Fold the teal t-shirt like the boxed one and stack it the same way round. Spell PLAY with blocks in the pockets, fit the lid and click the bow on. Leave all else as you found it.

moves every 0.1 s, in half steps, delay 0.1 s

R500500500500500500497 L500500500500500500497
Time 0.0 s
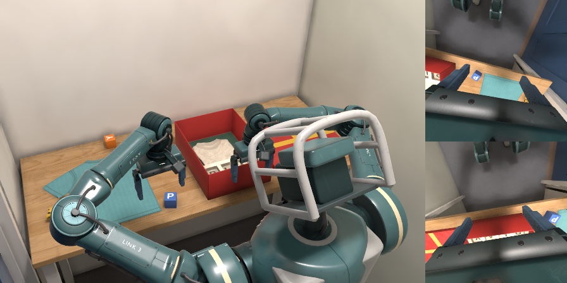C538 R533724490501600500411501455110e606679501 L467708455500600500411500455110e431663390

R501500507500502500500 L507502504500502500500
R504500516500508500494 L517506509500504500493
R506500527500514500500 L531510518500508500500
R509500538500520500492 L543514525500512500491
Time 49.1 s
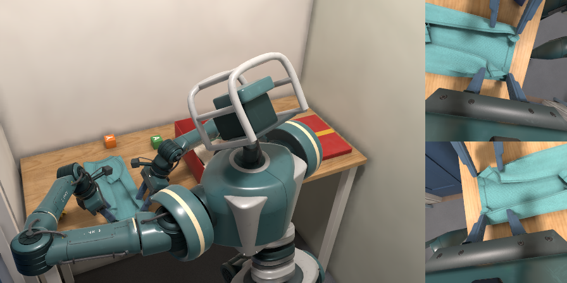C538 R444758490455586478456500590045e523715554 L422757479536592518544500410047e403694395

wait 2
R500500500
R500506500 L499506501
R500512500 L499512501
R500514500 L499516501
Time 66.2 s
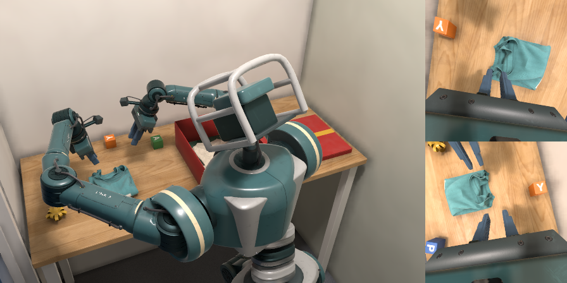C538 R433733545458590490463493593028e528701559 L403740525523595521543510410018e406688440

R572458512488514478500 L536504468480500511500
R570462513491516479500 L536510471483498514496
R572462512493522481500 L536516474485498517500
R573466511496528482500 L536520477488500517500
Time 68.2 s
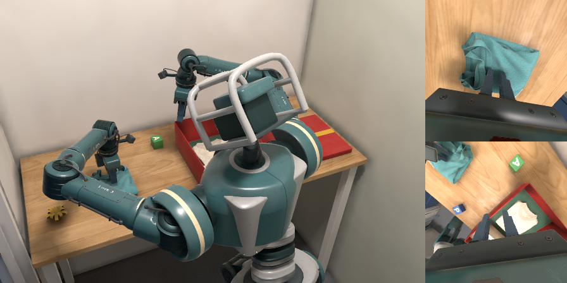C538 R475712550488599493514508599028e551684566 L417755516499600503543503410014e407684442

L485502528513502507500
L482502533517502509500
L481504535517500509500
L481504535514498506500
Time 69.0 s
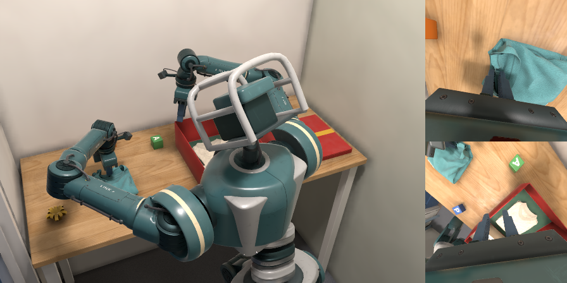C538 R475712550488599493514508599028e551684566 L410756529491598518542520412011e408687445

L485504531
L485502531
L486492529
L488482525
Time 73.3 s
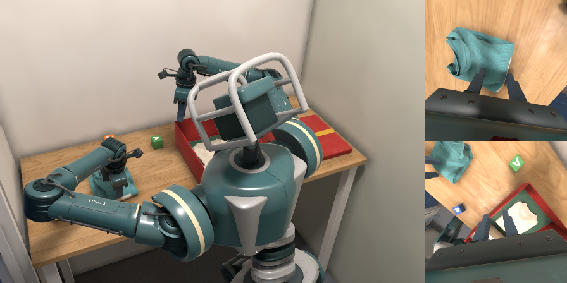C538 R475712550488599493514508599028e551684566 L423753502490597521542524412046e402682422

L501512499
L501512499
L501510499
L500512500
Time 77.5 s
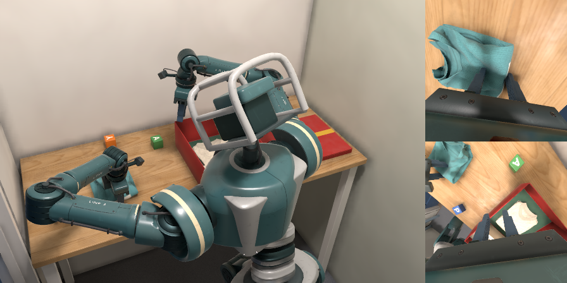C538 R475712550488599493514508599028e551684566 L424761502490597521542524412040e402686424

L497502503
L498504504500500500495
L498502504
L498502504499500499495
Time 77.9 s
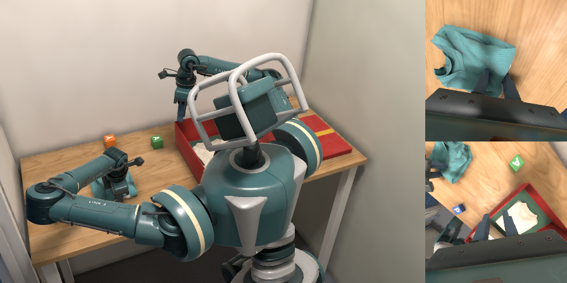C538 R475712550488599493514508599028e551684566 L423762503490597522542524412029e402686424

hold
L497504503500500500494
L497504503
L499504501499500501494
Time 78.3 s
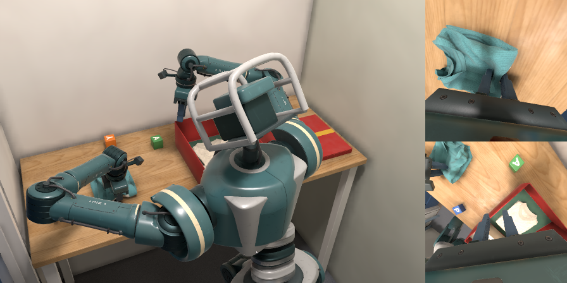C538 R475712550488599493514508599028e551684566 L423762503490597522542524412019e402686424

L500504503
L500506503499500499492
L499506501499500499493
L500506500499500499495
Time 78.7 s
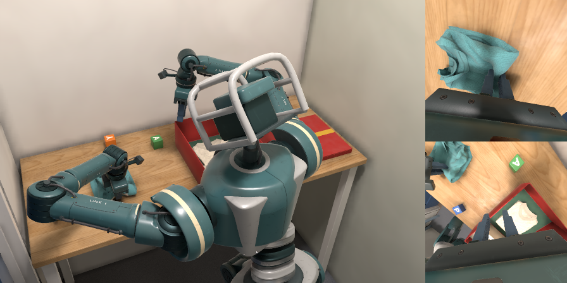C538 R475712550488599493514508599028e551684566 L423761504489597522542525412010e402686425

L500506500499500499495
L500506500499500499495
L500504500499500501495
hold
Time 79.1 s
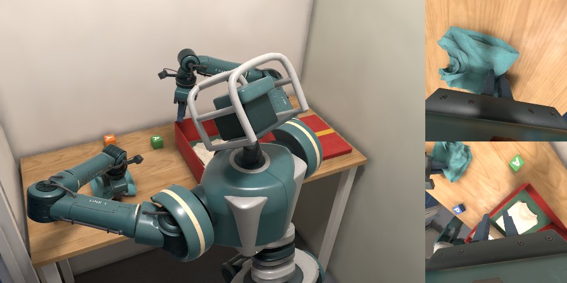C538 R475712550488599493514508599028e551684566 L422761505490597522542524413009e402686425

hold
hold
hold
L500498497
L502494496497500497500
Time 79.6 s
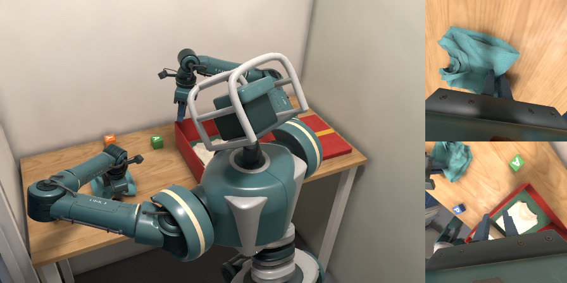C538 R475712550488599493514508599028e551684566 L422761505489597522542524412009e402686426

L502486496
L502480496497500497500
L503472494
L503466494497500497500
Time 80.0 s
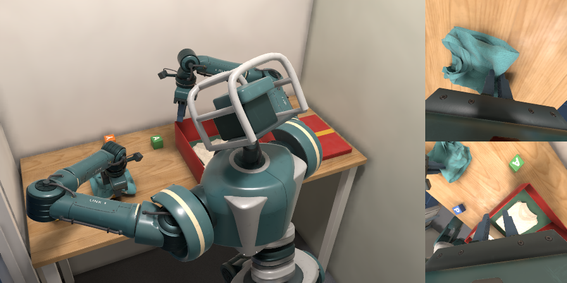C538 R475712550488599493514508599028e551684566 L423758503491598520542522412009e402685425

L501462499
L500462500
L500466500
L500470497
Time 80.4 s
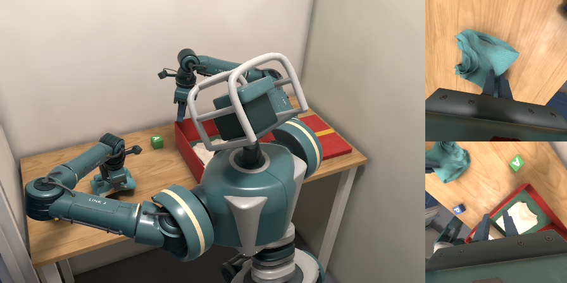C538 R475712550488599493514508599028e551684566 L423750503492598519542520412009e403682423

L500476500
L500482500
L500486500
L500488500
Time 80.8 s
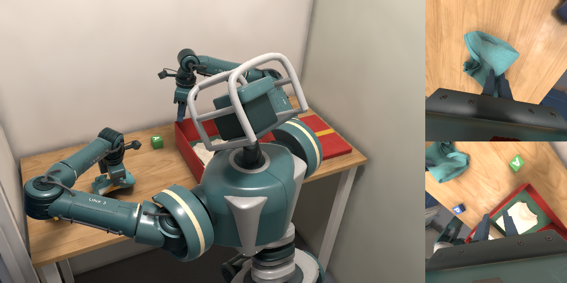C538 R475712550488599493514508599028e551684566 L423746503492598519542520412009e403680423

hold
hold
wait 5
R501500501
R505500506501502499500 L500496503
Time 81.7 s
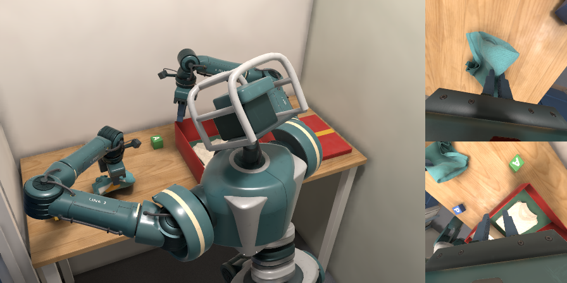C538 R475712550488599493514508599028e551684566 L423744503492598519542521412009e403680422

R508500512 L498490504
R515502519501504499500 L496484507
R519502526501508499500 L495480510499500501500
R526502533500510497500 L495476513
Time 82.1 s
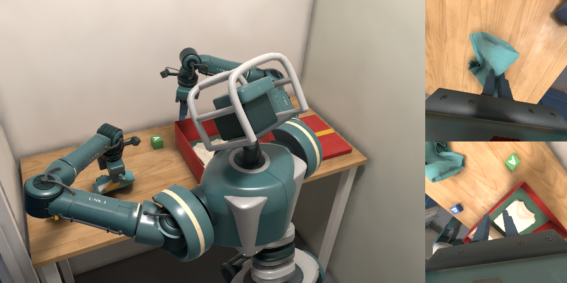C538 R477713553489599494517507598028e553684566 L422742504492598519542521412009e403679423

R530502538500510497500 L494472514
R533502541502510496500e532494502 L493468515
R533502541502512496500e535482500 L493468515
R531502542502512496500e533486499 L494468514
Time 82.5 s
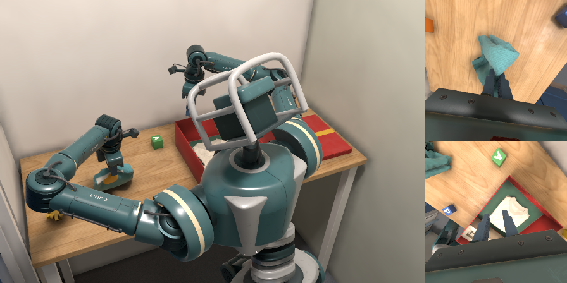C538 R484713561491599496524506597028e559684567 L421736507491598518542520412009e404677425

R530502540502510496500 L494470514
R530502540502510496500 L494468514501500501500
R533502541502512496500 L494468514e508480509
R534502542502512496500 L495466513
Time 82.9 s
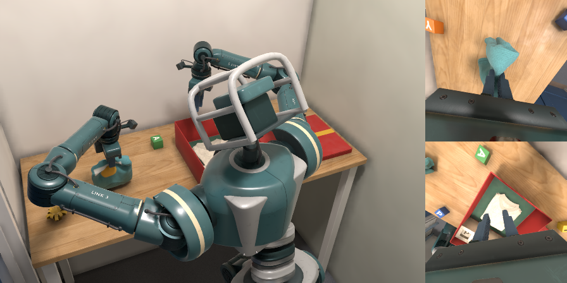C538 R490714569493600497532505595028e564683567 L420730510491598519542521412009e405674427

R533502541502510496500 L495468513
R530504540502510496500 L497468511
R531504539502512496500 L497468511
R533502541502512496500 L497466511
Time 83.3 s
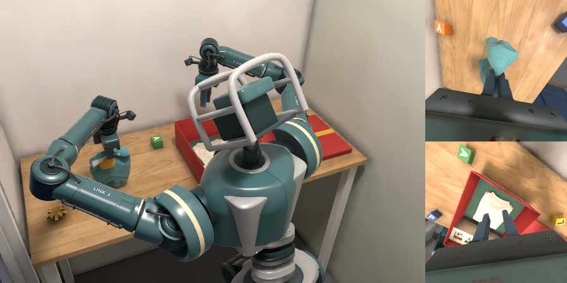C538 R497714578496600499540503592028e569683567 L419723512491598519542521412009e406671429

R533502541502510496500 L497466511
R529502539503510497500e517492498 L495470510
R525502532503510497500e516484496 L497474508
R522500526501508499500e513482496 L498478507
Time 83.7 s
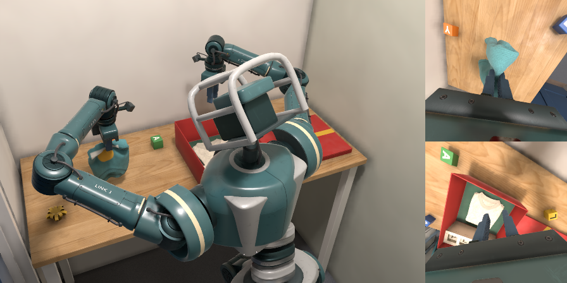C538 R503715585498600500546501589028e573683567 L418717515490598519542521412009e408668431

R518500522500506497500 L497482506
R514500517 L497486506
R508502512501502499500 L498490504
hold
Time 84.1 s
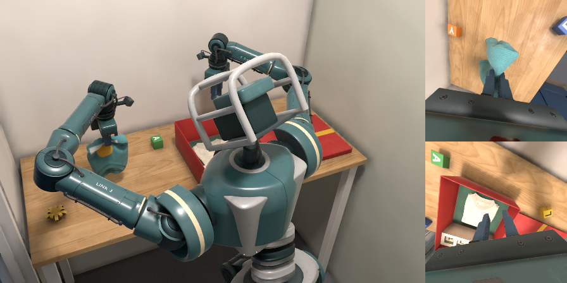C538 R507715590500600500550500587028e575681566 L418713516491598519542521412009e409667432

L500498500
R500500500
hold
hold
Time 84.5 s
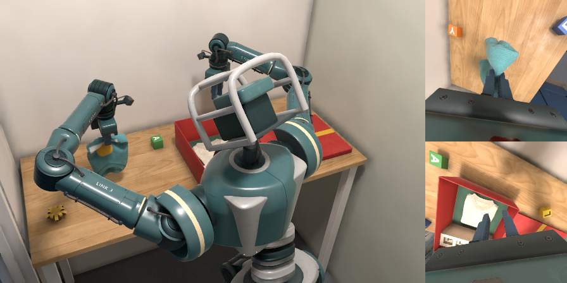C538 R507715590500600501550499586028e575681566 L418713516490598519542521412009e409667432

hold
hold
hold
hold
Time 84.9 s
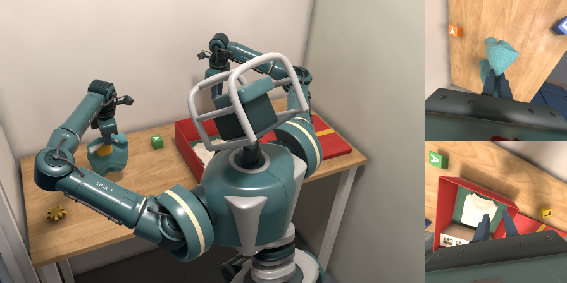C538 R507715590500600501550499586028e575681566 L418713516490598519542521412009e409667432

hold
hold
hold
L501496501500498500500
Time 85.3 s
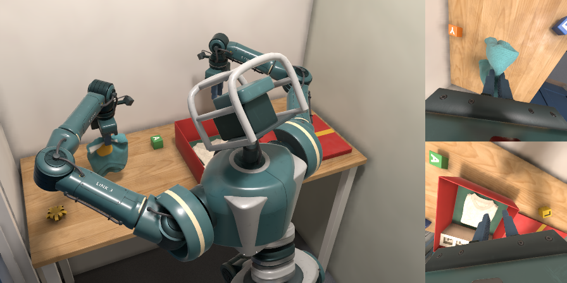C538 R507715590500600501550499586028e575681566 L418713516490598519542521412009e409667432

L501490504501494499500
L501482507501488499500
L503478509503484497500
L503474511503480497500
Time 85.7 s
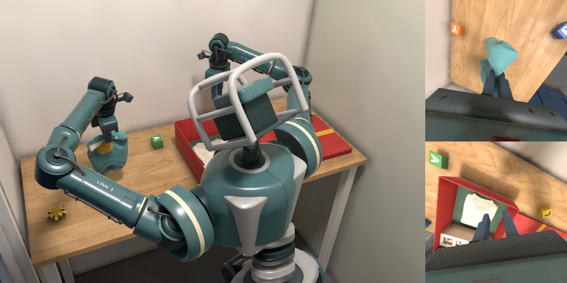C538 R507715590500600501550499586028e575681566 L418710517490598519547521415009e409666433

L502470514504474496500
L505470514504470493500
L507472516504466493500
L508476514506464495500
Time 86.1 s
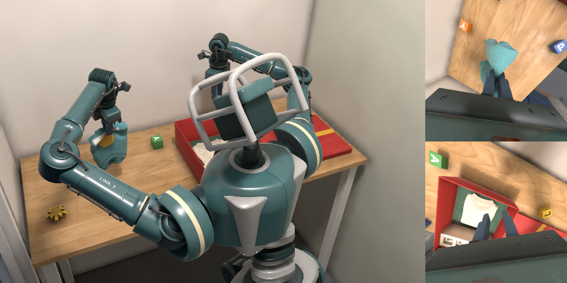C538 R507715590500600501550499586028e575681566 L419704520490598520563521426009e411663436

L511478514506466495500
L510482513507466493500
L510484513506464492500
L510486513506464492500e513484507
